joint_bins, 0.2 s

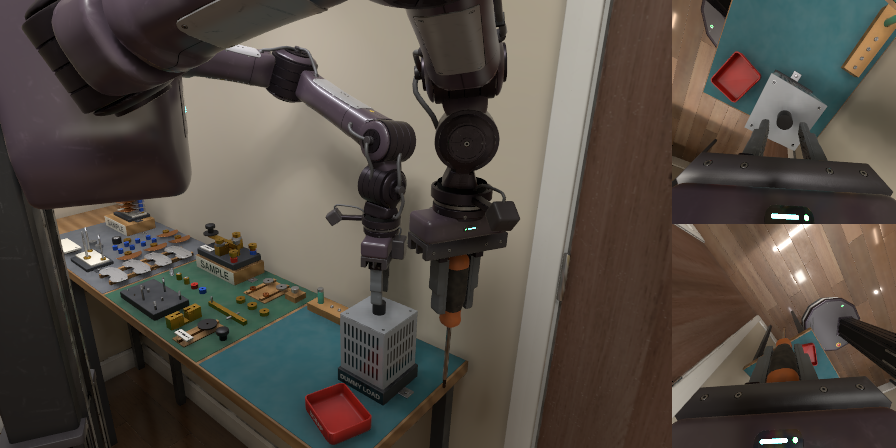R joints 116 53 -127 115 -69 7 -122, 431 -251 334, 0 0 -100, -100 -1 0, 29. L joints 78 14 -105 83 -71 -9 122, 456 25 200, 0 1 -100, 60 80 1, 42. Torso joints 945. Base. Camera 116 -721 647, 30 88 -36, 94 -33 -1

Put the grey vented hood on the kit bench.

128 129 128 128 128 128 127 1 128 127 128 127 128 128 128 97 128 128 128 128
